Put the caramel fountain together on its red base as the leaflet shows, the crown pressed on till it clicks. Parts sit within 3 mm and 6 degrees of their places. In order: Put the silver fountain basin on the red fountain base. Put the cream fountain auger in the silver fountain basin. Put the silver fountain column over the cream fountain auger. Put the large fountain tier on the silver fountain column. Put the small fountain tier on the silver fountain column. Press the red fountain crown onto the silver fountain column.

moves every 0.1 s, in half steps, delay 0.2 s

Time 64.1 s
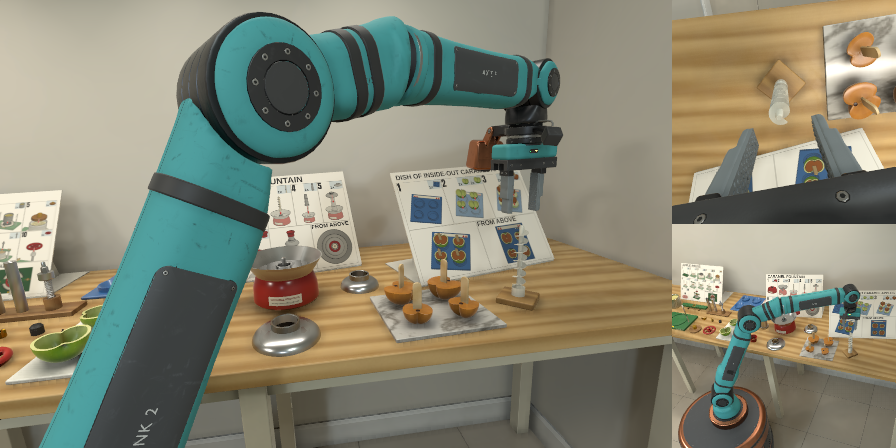C513 R592537419500600500403500476053

hold
hold
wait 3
R494496499
hold
hold
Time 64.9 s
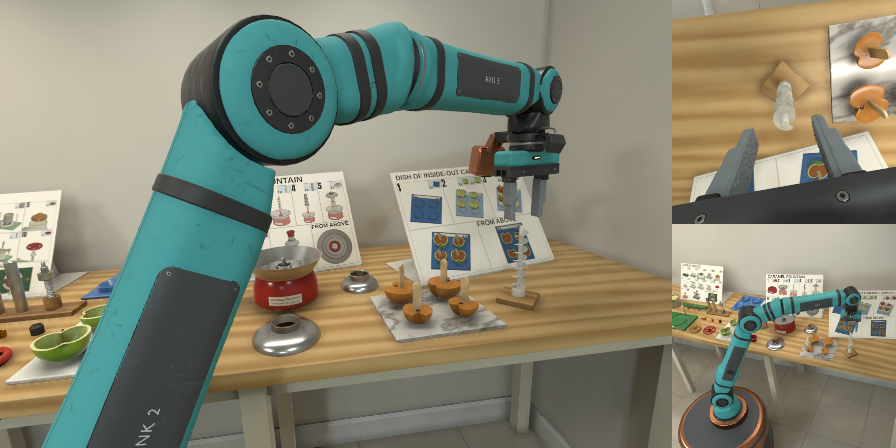C513 R593540419500600500403500476053

hold
hold
R497514500500500500497
R497532500500500500494
R497556500
R499566498500500500496
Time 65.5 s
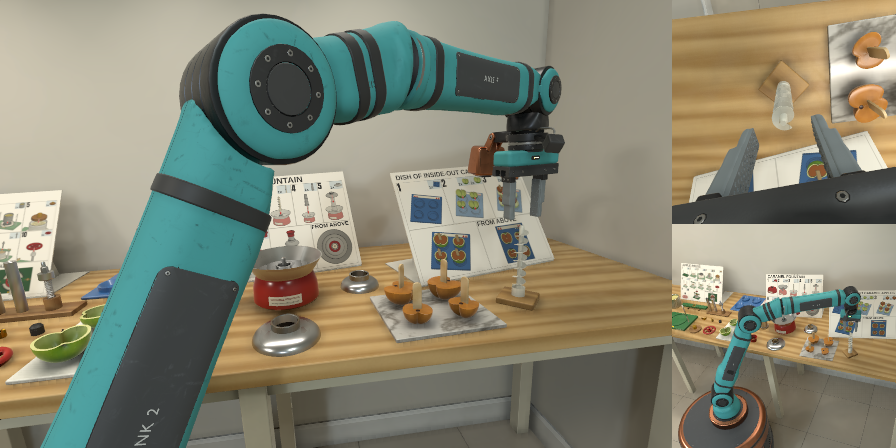C513 R593540419500600500403500476049

R499566498
R499558498
R497544500
R496532498
R497516500
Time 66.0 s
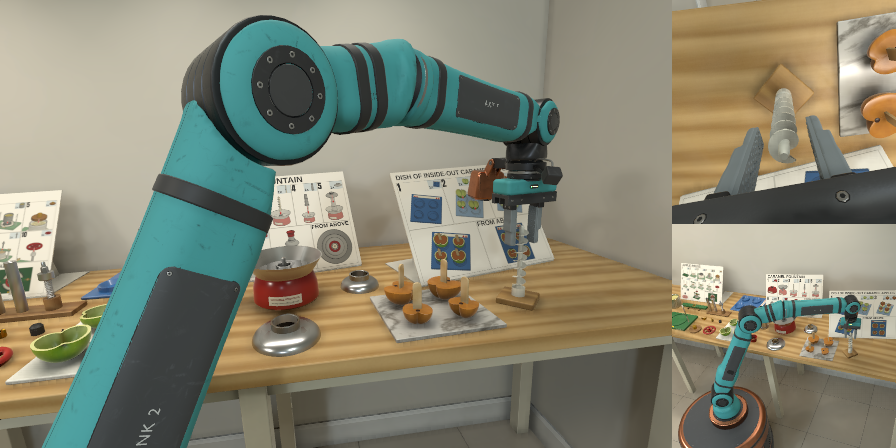C513 R593554420500600500403500476043

hold
hold
hold
R497496500500500500471
hold
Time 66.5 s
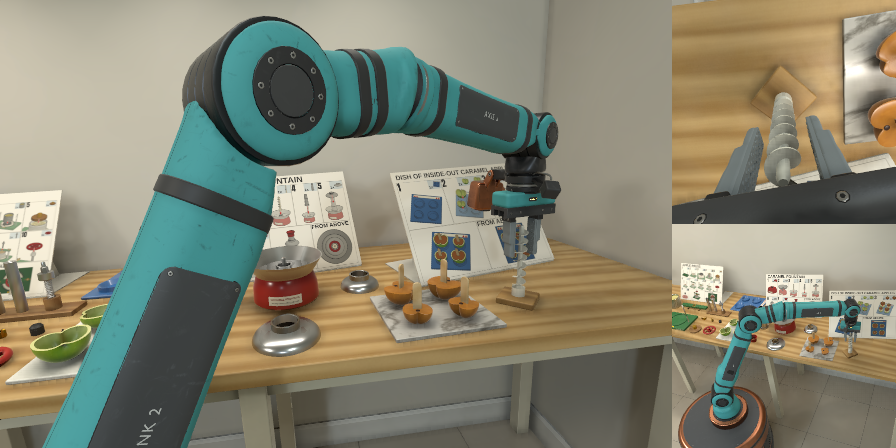C513 R593559419500600500403500476043

hold
hold
R499494498
R499480498
R497462500
R494438499
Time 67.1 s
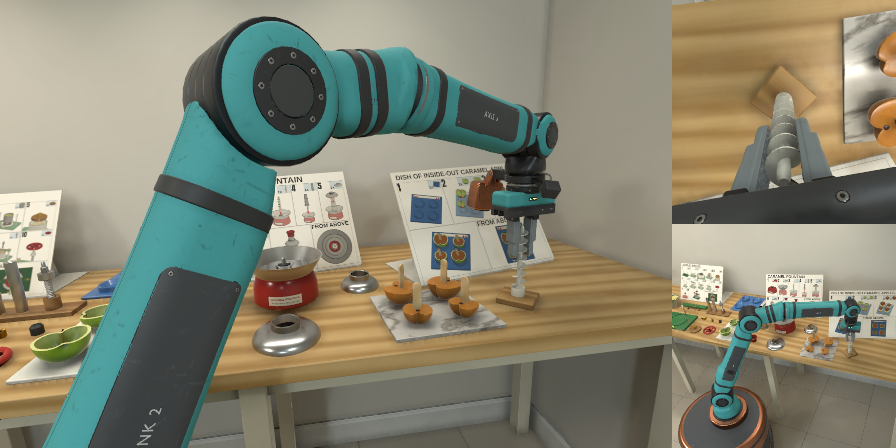C513 R593559420500600500403500476024

R490420500
R478402502
R461394506500496500500
R436396510500490500500
R413406513500482500500
